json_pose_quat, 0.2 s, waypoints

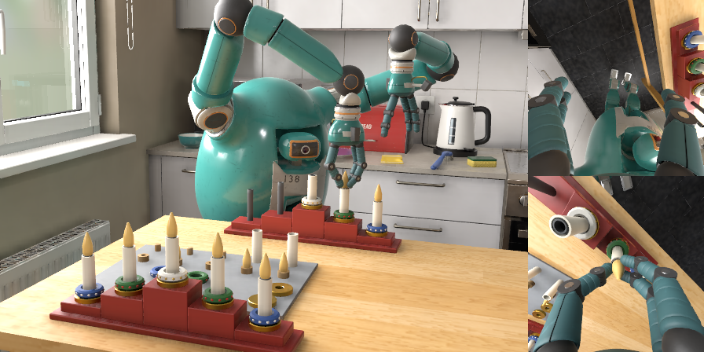R 415 -106 152, -1 0 -100, 21 98 0, 6, tips 0 -11 145, 12 14 146, -12 9 146. L 350 155 251, 1 0 -100, 19 -98 0, 126, tips 0 75 145, 12 -74 147, -12 -74 147. Base. Camera 1485 -1167 467, -78 60 -20, 61 79 1
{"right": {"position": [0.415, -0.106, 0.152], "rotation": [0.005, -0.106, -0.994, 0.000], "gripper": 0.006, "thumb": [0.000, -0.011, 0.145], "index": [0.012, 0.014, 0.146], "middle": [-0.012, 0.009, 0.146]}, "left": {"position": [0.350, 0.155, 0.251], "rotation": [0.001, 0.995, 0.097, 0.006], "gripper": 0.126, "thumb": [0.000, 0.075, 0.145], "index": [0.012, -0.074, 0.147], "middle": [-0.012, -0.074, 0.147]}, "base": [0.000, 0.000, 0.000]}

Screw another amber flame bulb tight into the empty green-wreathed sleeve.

{"right": {"position": [0.414, -0.105, 0.152], "rotation": [0.005, -0.076, -0.997, 0.000], "gripper": 0.000, "thumb": [0.000, -0.005, 0.143], "index": [0.012, 0.008, 0.144], "middle": [-0.012, 0.007, 0.146]}}
